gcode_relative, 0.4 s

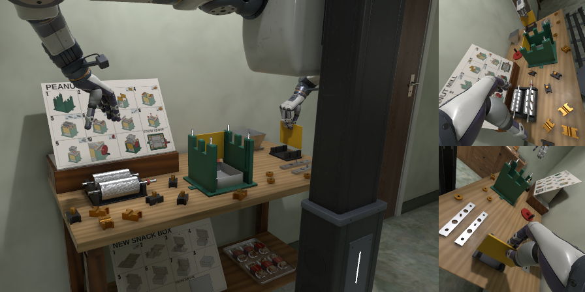R 530 -449 917, 0 0 -100, 1 100 0, 0, tips 15 40 124, 24 52 126, 7 53 125, -10 41 57, -22 41 52. L 408 390 1048, 0 0 -100, -57 82 0, 96, tips 15 12 123, 21 -106 124, 4 -106 125, -13 -107 122, -28 -104 102. Base. Camera -586 644 1261, 81 -52 -28, -54 -84 1

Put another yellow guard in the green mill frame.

T1 G91 G1 X-22.2 Y52.9 Z32.1 A0.3 B0.2 C9.4 S0.0
T1 M100 (middle) 0.4 -0.9 -1.2
